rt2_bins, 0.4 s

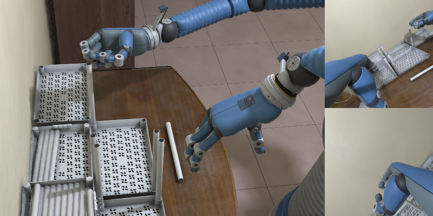R 957 -210 994, 43 90 2, 90 -43 -4, 12, tips 30 49 176, 31 103 179, 11 70 119, -18 65 106. L 646 219 994, 0 0 -100, -100 0 0, 154, tips 27 17 196, 37 -167 198, 7 -168 200, -22 -169 194. Camera 988 1123 1978, -13 -73 -67, -99 15 4

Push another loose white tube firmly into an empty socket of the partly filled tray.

0 135 113 74 132 136 129 237 128 128 128 128 128 128 128 128 128 128 128 128 128 128 128 128 128 128 0 128 128 128 128 128 128 128 128 128 128 128 128
